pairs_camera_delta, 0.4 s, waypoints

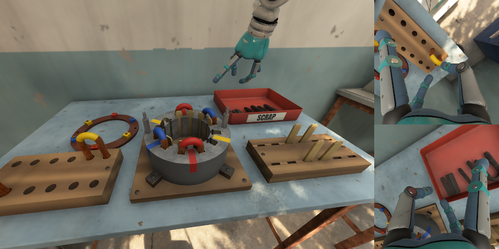R 166 -157 446, -9 56 82, 44 77 -47, 25, tips 0 -19 123, 88 0 116, 0 19 123, -91 0 113. L -353 27 176, 0 82 57, 10 57 -81, 26, tips 0 20 123, 94 0 111, 0 -20 123, -94 0 110. Base. Head 0 36. Camera 1127, 0 -81 -58

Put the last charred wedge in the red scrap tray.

R: position x=-110 y=+37 z=-86 rotation rx=-7.7 ry=-14.9 rz=-22.7 grip=+1 thumb thumb_x=+0 thumb_y=+0 thumb_z=+0 index index_x=+9 index_y=+0 index_z=-7 middle middle_x=+0 middle_y=+1 middle_z=+0 ring ring_x=-5 ring_y=+0 ring_z=-4 | L: position x=+0 y=+0 z=+0 grip=+1 thumb thumb_x=+0 thumb_y=+0 thumb_z=+0 index index_x=+3 index_y=+0 index_z=-2 middle middle_x=+0 middle_y=+0 middle_z=+0 ring ring_x=-3 ring_y=+0 ring_z=-3 | base forward=+0 left=+0 turn_left=+0.0
